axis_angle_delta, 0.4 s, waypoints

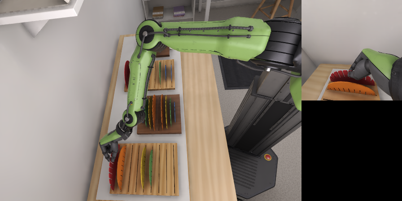R 436 -592 118, 61 16 -78, 23 -97 -2, 0, tips 15 40 125, 16 53 126, 6 43 74, -10 40 66. Base. Camera 496 -265 843, -43 -33 -84, -40 90 -15

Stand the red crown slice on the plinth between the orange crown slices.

position: 0.0 0.0 0.2; thumb: 0.1 0.7 -0.3; index: 0.1 -0.7 -0.2; middle: 0.0 0.0 -0.5; ring: 0.0 0.0 -0.5
base: 0.0 0.0 0.0
